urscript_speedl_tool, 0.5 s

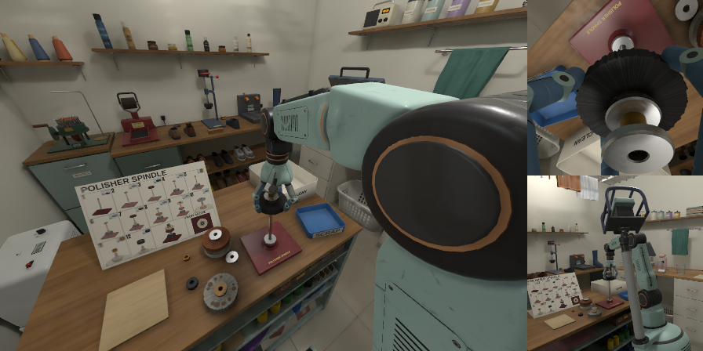R 38 372 422, 1 100 -1, -78 1 63, 88, tips 0 -38 146, 54 21 147, -56 23 147. Base. Camera 613, 0 54 84, 100 0 0

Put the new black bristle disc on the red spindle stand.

speedl(in_tool([-0.001, -0.006, 0.068, -0.07, -0.01, 0.00]), a=5)
rq_move(115)
set_thumb([0.000, -0.025, 0.007])
set_index([0.041, 0.014, 0.016])
set_middle([-0.043, 0.011, 0.014])
set_base([0.000, 0.000, 0.000])
